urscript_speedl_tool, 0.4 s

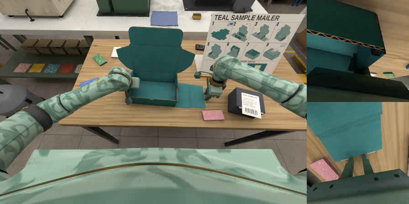R 284 525 318, 6 100 0, 16 -1 99, 26. L -115 504 378, 4 84 54, -100 0 8, 9. Base. Head 0 62. Camera 1389, 0 88 47, 100 0 0

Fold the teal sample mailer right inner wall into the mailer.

speedl(in_tool([0.002, 0.002, -0.007, 0.26, -0.01, 0.01]), a=5) # right
rq_move(195) # right
speedl(in_tool([0.000, 0.000, 0.000, 0.00, 0.00, 0.00]), a=5) # left
rq_move(255) # left
set_base([0.000, 0.000, 0.000])
set_head([0.00, 0.00])
